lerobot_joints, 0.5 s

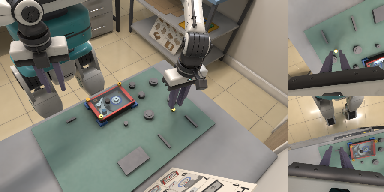R joints 112 39 -103 133 -77 79 116, 301 -122 135, 0 1 -100, 41 91 1, 30. L joints 92 31 -100 77 94 -82 27, 550 189 57, 0 0 -100, -31 -95 0, 24. Torso joints 349. Base. Camera 767 -223 634, -42 46 -78, 66 75 9
{"right_j1.pos": 111.9, "right_j2.pos": 38.6, "right_j3.pos": -102.8, "right_j4.pos": 133.1, "right_j5.pos": -76.9, "right_j6.pos": 79.0, "right_j7.pos": 115.7, "right_grip.pos": 23, "left_j1.pos": 91.8, "left_j2.pos": 31.1, "left_j3.pos": -100.2, "left_j4.pos": 76.5, "left_j5.pos": 93.6, "left_j6.pos": -81.5, "left_j7.pos": 26.8, "left_grip.pos": 19, "t1.pos": 349.1, "forward.pos": 0.0, "left.pos": 0.0, "turn_left.pos": 0.0}

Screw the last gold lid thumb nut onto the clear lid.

{"right_j1.pos": 112.2, "right_j2.pos": 38.9, "right_j3.pos": -102.6, "right_j4.pos": 133.2, "right_j5.pos": -76.2, "right_j6.pos": 79.6, "right_j7.pos": 115.4, "right_grip.pos": 23, "left_j1.pos": 92.5, "left_j2.pos": 30.9, "left_j3.pos": -102.2, "left_j4.pos": 76.4, "left_j5.pos": 94.7, "left_j6.pos": -80.0, "left_j7.pos": 26.5, "left_grip.pos": 19, "t1.pos": 347.6, "forward.pos": -0.2, "left.pos": 0.0, "turn_left.pos": 0.0}
